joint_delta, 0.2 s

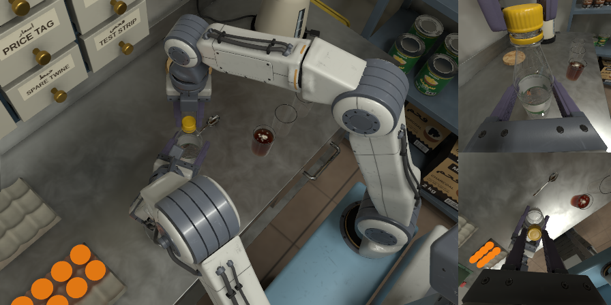R joints -17 21 83 0 75 -117, 703 -54 1142, 0 0 -100, -71 -70 0, 30. L joints -9 33 126 112 55 21, 710 -71 1023, 36 -83 -43, -92 -40 0, 61. Torso joints 731. Camera 365 294 1929, 26 -39 -88, -74 -67 8

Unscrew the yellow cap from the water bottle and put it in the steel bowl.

R500500497500503335490 L500502500500501498490
